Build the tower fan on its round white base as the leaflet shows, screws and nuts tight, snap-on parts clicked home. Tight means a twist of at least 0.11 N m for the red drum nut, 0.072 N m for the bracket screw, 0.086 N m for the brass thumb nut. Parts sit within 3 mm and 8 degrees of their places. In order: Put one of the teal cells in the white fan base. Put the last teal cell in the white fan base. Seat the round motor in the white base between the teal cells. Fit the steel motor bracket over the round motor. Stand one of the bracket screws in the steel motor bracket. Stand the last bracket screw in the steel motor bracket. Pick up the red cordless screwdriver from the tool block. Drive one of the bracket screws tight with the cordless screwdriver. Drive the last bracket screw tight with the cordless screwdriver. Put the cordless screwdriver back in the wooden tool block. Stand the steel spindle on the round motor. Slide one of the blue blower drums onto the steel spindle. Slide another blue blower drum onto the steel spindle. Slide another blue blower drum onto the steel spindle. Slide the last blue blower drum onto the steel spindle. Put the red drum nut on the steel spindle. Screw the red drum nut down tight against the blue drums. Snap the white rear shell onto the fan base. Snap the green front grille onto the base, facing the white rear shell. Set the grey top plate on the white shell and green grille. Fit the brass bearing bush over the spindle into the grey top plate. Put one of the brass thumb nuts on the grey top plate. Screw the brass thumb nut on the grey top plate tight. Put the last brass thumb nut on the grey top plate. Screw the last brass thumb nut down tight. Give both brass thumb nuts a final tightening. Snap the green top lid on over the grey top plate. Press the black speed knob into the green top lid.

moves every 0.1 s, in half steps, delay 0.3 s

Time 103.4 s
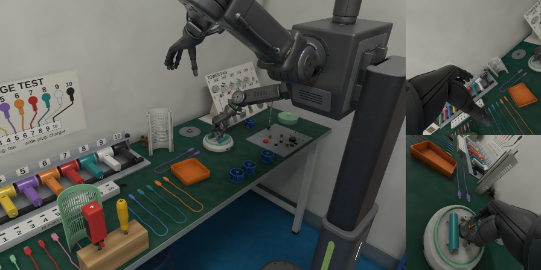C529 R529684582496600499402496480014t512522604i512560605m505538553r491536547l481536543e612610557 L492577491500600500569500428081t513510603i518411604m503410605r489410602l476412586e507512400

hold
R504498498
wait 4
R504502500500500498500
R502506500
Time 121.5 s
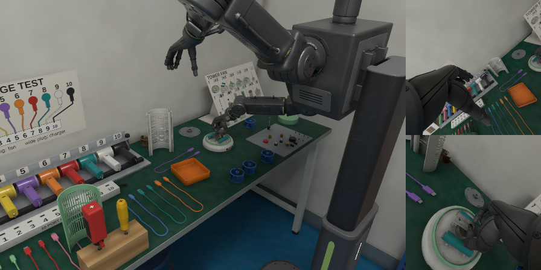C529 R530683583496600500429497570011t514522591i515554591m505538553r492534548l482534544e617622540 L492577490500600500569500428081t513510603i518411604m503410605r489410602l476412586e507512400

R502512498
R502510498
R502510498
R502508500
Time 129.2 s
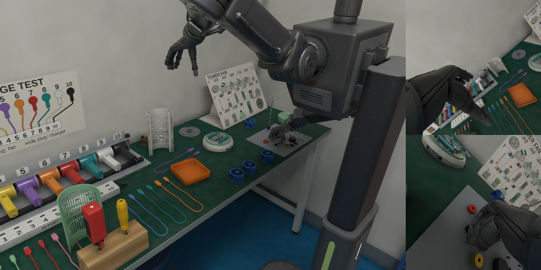C529 R600695581500600500434500575000t514529590i516546591m505536556r492534551l482533546e675616533 L492577491500600500569500428081t513510603i518411604m503410605r489410602l476412586e507512401

R502494498
R500486498
R500470498
R492454499
R459452503
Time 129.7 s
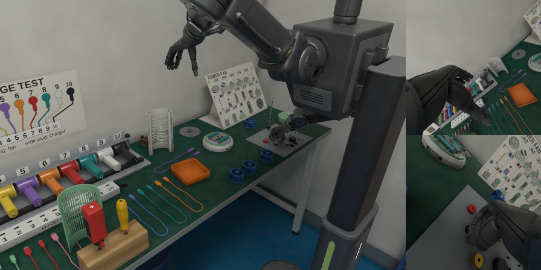C529 R600694581500600500434500575000t514529590i516546591m505537555r492534550l482534545e675616533 L492577491500600500569500428081t513510603i518411604m503410605r489410602l476412586e507512401

R420456509
R388466511
R370470511
R362472512500498500500
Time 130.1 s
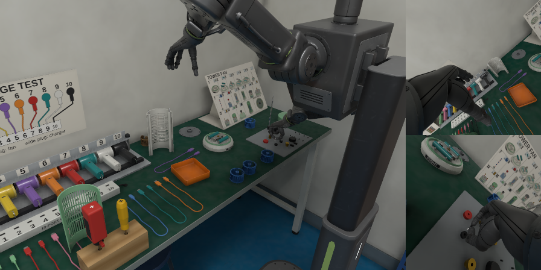C529 R597688581500600500434500575000t514529590i516546591m505537555r492534550l482534545e677615534 L493577490500600500569500428081t513510603i518411604m503410605r489410602l476412586e507512401

R360474512
R362474512
R362474512
R362472512
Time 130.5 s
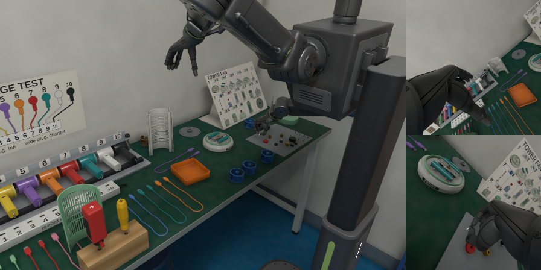C529 R579684583500600500434500575000t514529590i516546591m505537555r492534550l482534545e662621537 L492577491500600500569500428081t513510603i518411604m503410605r489410602l476412586e507512401

R362474512e367494521
R368478511e371486519
R380488508
R415508506
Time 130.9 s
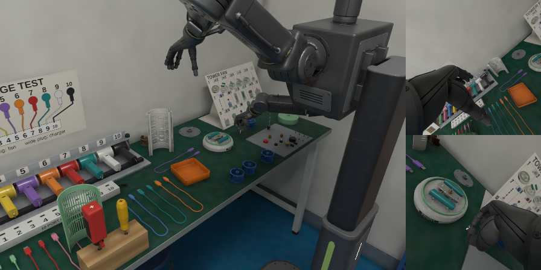C529 R556680585501600500434501575000t514529590i516546591m505537555r492534550l482534545e641625540 L492577490500600500569500428081t513510603i518411604m503410605r489410602l476412586e507512400

R449528504
R480530502
hold
hold
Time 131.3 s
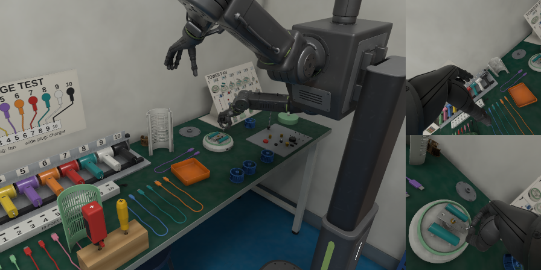C529 R535679587501600500434501575000t514529590i516546591m505537555r492534550l482534545e621622543 L492577490500600500569500428081t513510603i518411604m503410605r489410602l476412586e507512400

Rm500500501
hold
Rr500500501
hold
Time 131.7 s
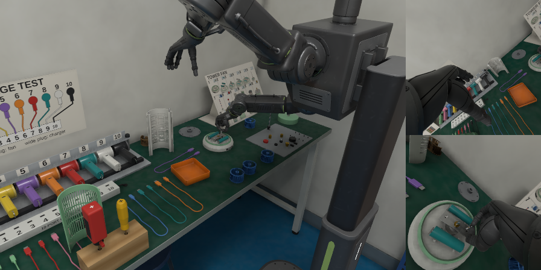C529 R533682587500600500434500575000t514529590i516546591m505537556r492534550l482534545e617622542 L492577490500600500569500428081t513510603i518411604m503410605r489410602l476412586e507512400

hold
R504498500
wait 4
R504502500500500502500
R506504501
R506506501
hold
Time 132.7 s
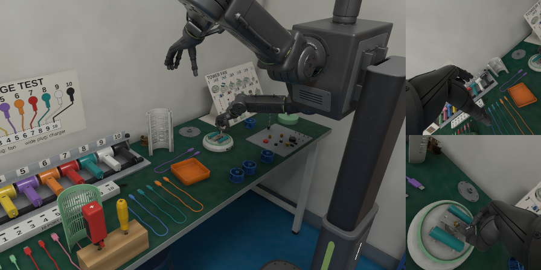C529 R533682587500600500434500575000t514529590i516546591m505537556r492534551l482534545e617622542 L492577490500600500569500428081t513510603i518411604m503410605r489410602l476412586e507512400

R504504500
hold
R502502498
R502498500
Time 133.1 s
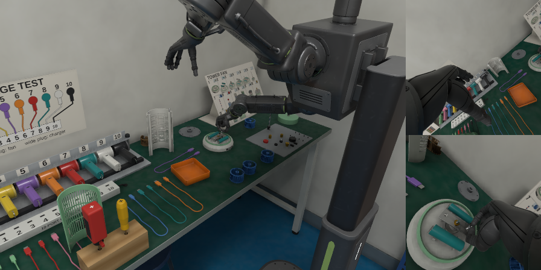C529 R534683588500600500434500575000t514529590i516546591m505537556r492534551l482534545e618622542 L492577490500600500569500428081t513510603i518411604m503410605r489410602l476412586e507512400

hold
R502498500
hold
hold
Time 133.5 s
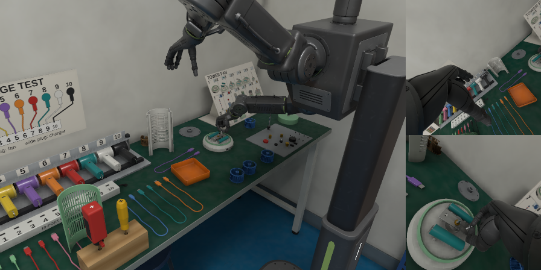C529 R534684587500600500434500575000t514529590i516546591m505537556r492534551l482534545e618622542 L492577490500600500569500428081t513510603i518411604m503410605r489410602l476412586e507512400

hold
hold
R502498498500502502500
R502500498
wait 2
R502500498
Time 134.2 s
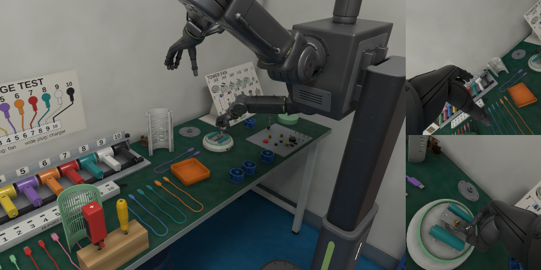C529 R534684588499600500434500575000t514529590i516546591m505537556r492534551l482534545e618622542 L492577490500600500569500428081t513510603i518411604m503410605r489410602l476412586e507512400

hold
R502500498
hold
R504500496
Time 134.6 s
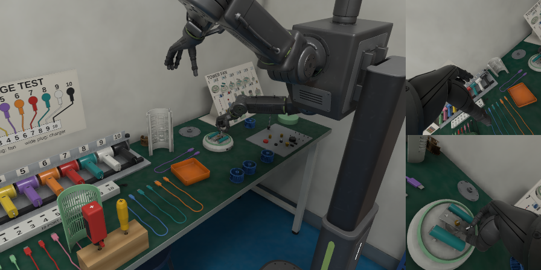C529 R534684587499600500434499575000t514529590i516546591m505537556r492534551l482534545e618622542 L492577490500600500569500428081t513510603i518411604m503410605r489410602l476412586e507512400

R504498498
hold
R504500502
hold
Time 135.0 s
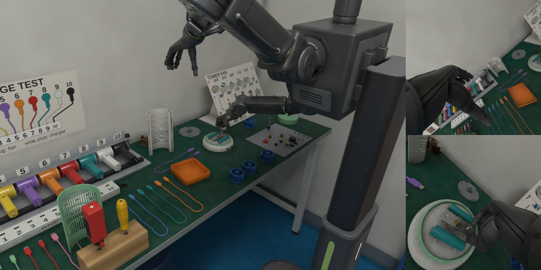C529 R534684587499600500434499575000t514529590i516546591m505537556r492534551l482534545e618622542 L492577490500600500569500428081t513510603i518411604m503410605r489410602l476412586e507512400

R502498502
R500498502
R498498500
R500500498
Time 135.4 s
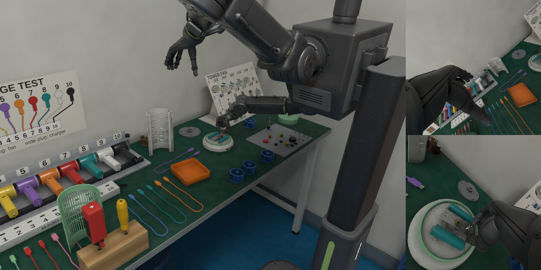C529 R534684587499600500434499575000t514529590i516546591m505537556r492534551l482534545e618622542 L492577490500600500569500428081t513510603i518411604m503410605r489410602l476412586e507512400

hold
hold
hold
hold
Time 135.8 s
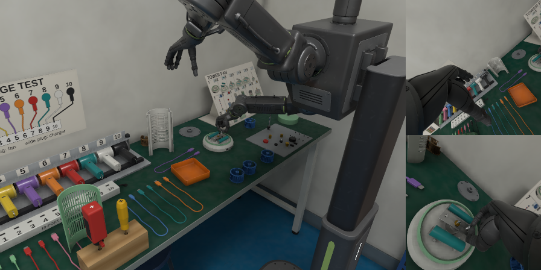C529 R534684587499600500434499575000t514529590i516546591m505537556r492534551l482534545e618622542 L492577490500600500569500428081t513510603i518411604m503410605r489410602l476412586e507512400

hold
R502496500
R502496502
hold
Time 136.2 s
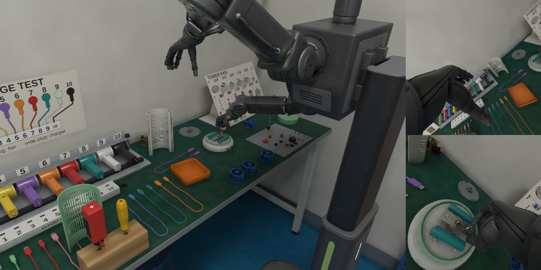C529 R534684587499600500434499575000t514529590i516546591m505537556r492534551l482534545e618622542 L492577490500600500569500428081t513510603i518411604m503410605r489410602l476412586e507512400

R502498502
R502500500
R502502500
hold
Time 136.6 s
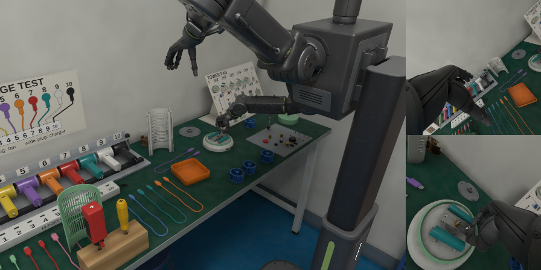C529 R534683587499600500434499575000t514529590i516546591m505537556r492534551l482534545e618622542 L492577490500600500569500428081t513510603i518411604m503410605r489410602l476412586e507512400

R502502500
hold
R502498500
hold
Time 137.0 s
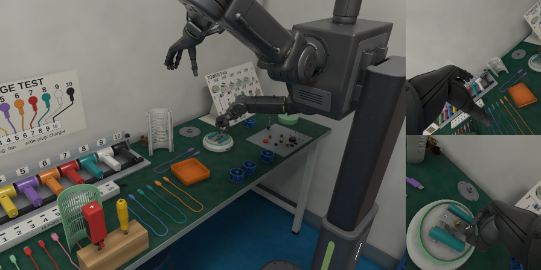C529 R533684588499600500434499575000t514529590i516546591m505537556r492534551l482534545e617622542 L492577490500600500569500428081t513510603i518411604m503410605r489410602l476412586e507512400

hold
hold
hold
hold
hold
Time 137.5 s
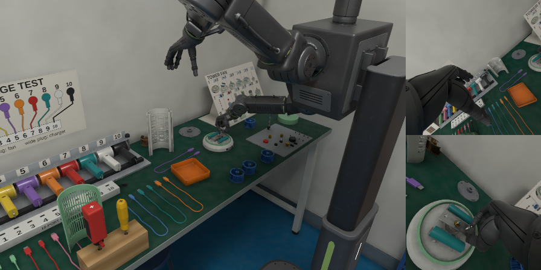C529 R533684588499600500434499575000t514529590i516546591m505537556r492534551l482534545e617622542 L492577490500600500569500428081t513510603i518411604m503410605r489410602l476412586e507512400

R502500498498500500500
hold
R504500498
hold
R506500501
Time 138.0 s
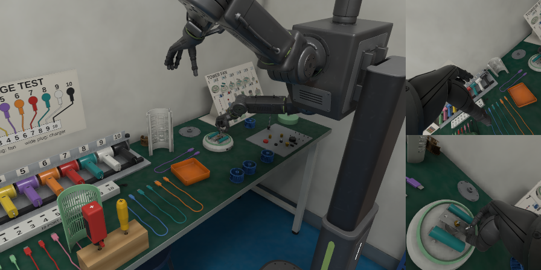C529 R533684588499600500434500575000t514529590i516546591m505537556r492534551l482534545e617622542 L492577490500600500569500428081t513510603i518411604m503410605r489410602l476412586e507512400

hold
R502500502
Rt501503499i500499500m500499501l500500501
hold
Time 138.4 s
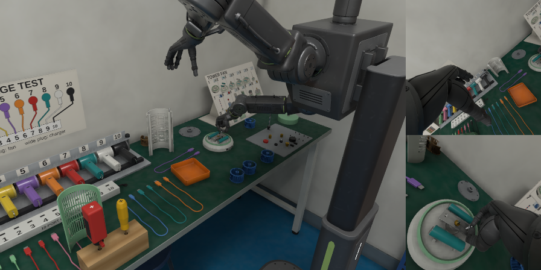C529 R534684588499600499434500575000t514529590i516546591m505537556r492534551l482534545e617622542 L492577490500600500569500428081t513510603i518411604m503410605r489410602l476412586e507512400

R500500500
R500500498
R500498496
R502498496
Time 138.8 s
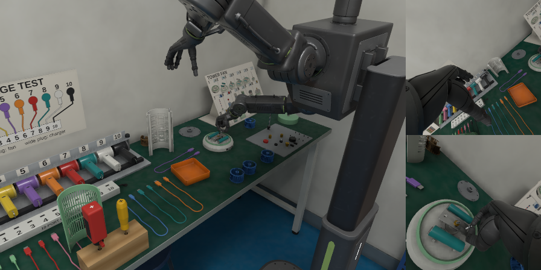C529 R534684588499600499434500575000t515530590i516546591m506536557r492534551l482534546e617622542 L492577490500600500569500428081t513510603i518411604m503410605r489410602l476412586e507512400

R504500496
R506500501
hold
R504498500
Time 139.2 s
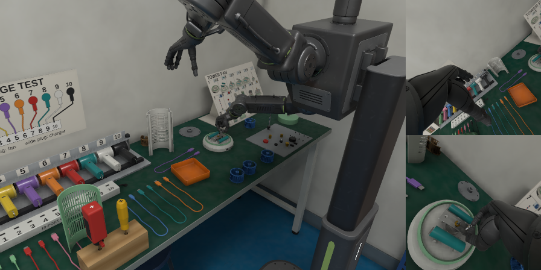C529 R533684587499600499434500575000t515530590i516546592m506536557r492534551l482534546e617622542 L492577490500600500569500428081t513510603i518411604m503410605r489410602l476412586e507512400

R502498500
hold
hold
Rt500501500i500497499
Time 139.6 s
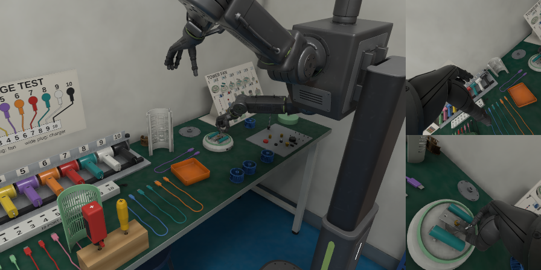C529 R534684587499600499434500575000t515530590i516546592m506536557r492534551l482534546e617622542 L492577490500600500569500428081t513510603i518411604m503410605r489410602l476412586e507512400

R502494498
R504494498
R506496497
R506500497t500503499
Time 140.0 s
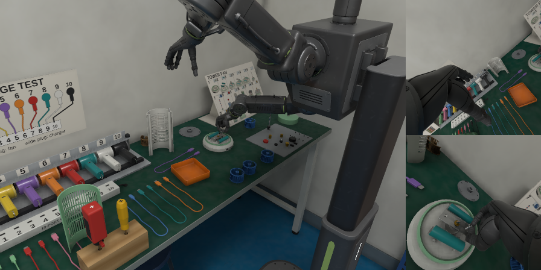C529 R534684588499600499434500575000t515530590i515546592m506536557r492534551l482534546e617622542 L492577490500600500569500428081t513510603i518411604m503410605r489410602l476412586e507512400

R504502496
hold
R502502498
hold
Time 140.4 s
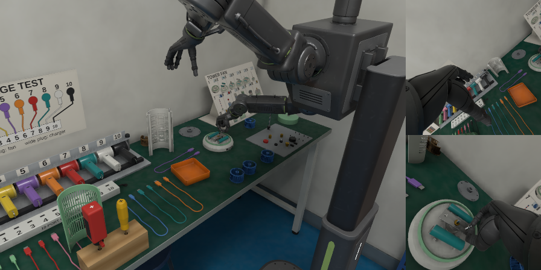C529 R534683587499600499434500575000t515530591i516546592m506536557r492534551l482534546e618622542 L492577490500600500569500428081t513510603i518411604m503410605r489410602l476412586e507512400

R502502500
R502498500
Ri501497498
hold
hold
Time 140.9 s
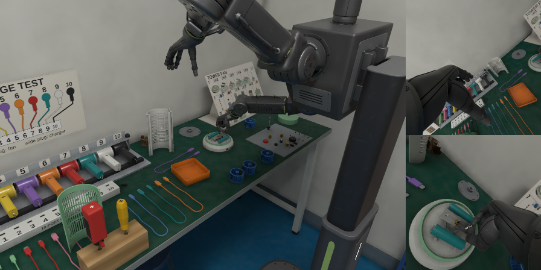C529 R534683587499600499434500575000t515530590i515546592m506536557r492534551l482534546e618622542 L492577490500600500569500428081t513510603i518411604m503410605r489410602l476412586e507512400

hold
hold
hold
R504500498502498500500
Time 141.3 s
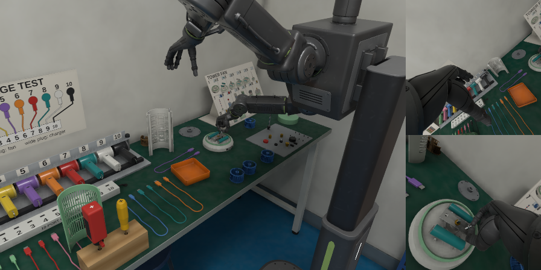C529 R534683587499600499434500575000t515530591i516546592m506536557r492534551l482534546e618622542 L492577490500600500569500428081t513510603i518411604m503410605r489410602l476412586e507512400

hold
R502500500
hold
R500500500
hold
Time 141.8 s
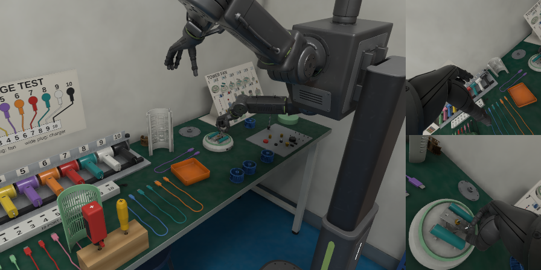C529 R534683587499600500434500575000t515530591i516546592m506536557r492534551l482534546e618622542 L492577490500600500569500428081t513510603i518411604m503410605r489410602l476412586e507512400

R500500498
hold
R502500496
R504500496
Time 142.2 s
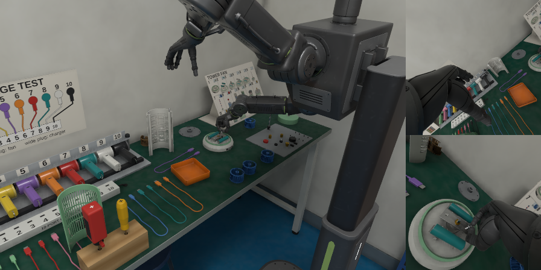C529 R534683587499600500434499575000t515530591i516546592m506536557r492534551l482534546e618622542 L492577490500600500569500428081t513510603i518411604m503410605r489410602l476412586e507512400

R506500499
hold
R506498503
R504500502
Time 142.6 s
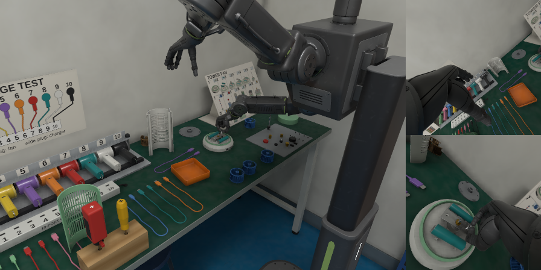C529 R534683587499600500434499575000t515530591i516546592m506536557r492534551l482534546e618622541 L492577490500600500569500428081t513510603i518411604m503410605r489410602l476412586e507512400

R502500502
R500500502
R500500500
hold
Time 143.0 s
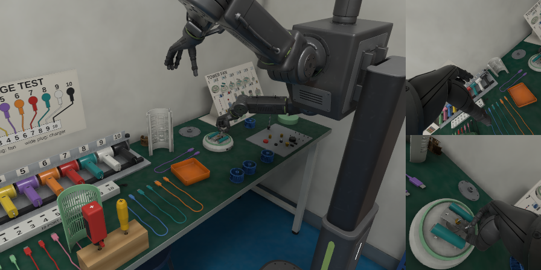C529 R534684587499600500434499575000t515530591i516546591m506536557r492534551l482534546e619622541 L492577490500600500569500428081t513510603i518411604m503410605r489410602l476412586e507512400

hold
R502498498
R500496500
hold
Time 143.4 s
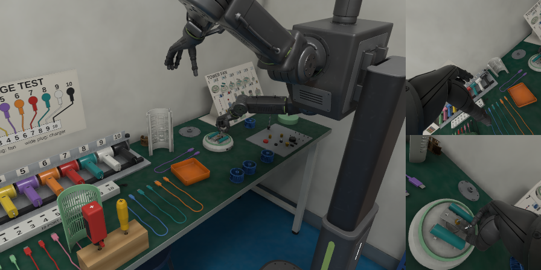C529 R534684587499600500434499575000t515530591i516546592m506536557r492534551l482534546e618622542 L492577490500600500569500428081t513510603i518411604m503410605r489410602l476412586e507512400

R498496502
R502498500
R502500500
hold
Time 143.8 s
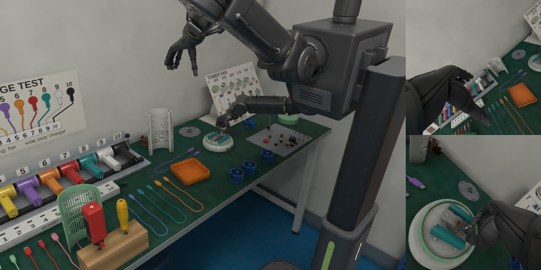C529 R534683587499600500434499575000t515530591i516546592m506536557r492534551l482534546e618622542 L492577490500600500569500428081t513510603i518411604m503410605r489410602l476412586e507512400

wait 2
R502498498
R500498500
R498498500500502500500
hold
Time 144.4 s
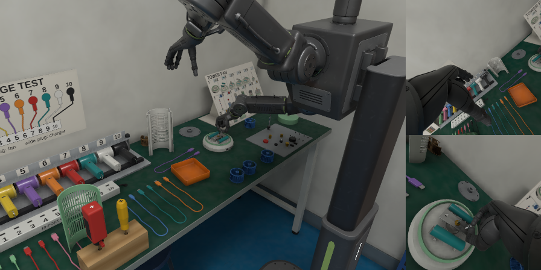C529 R534683587499600500434499575000t515530591i516546592m506536557r492534551l482534546e618622542 L492577490500600500569500428081t513510603i518411604m503410605r489410602l476412586e507512400

R498500500
hold
hold
hold
hold
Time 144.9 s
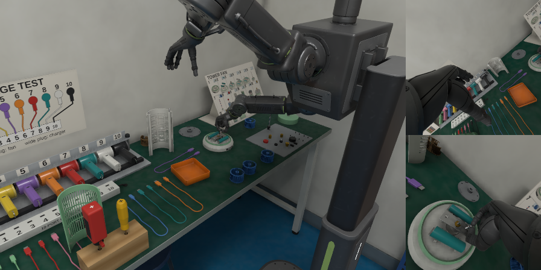C529 R533683587499600500434500575000t515530591i516546592m506536557r492534551l482534546e617622541 L492577490500600500569500428081t513510603i518411604m503410605r489410602l476412586e507512400

R504498498
hold
R506500501
R504500502
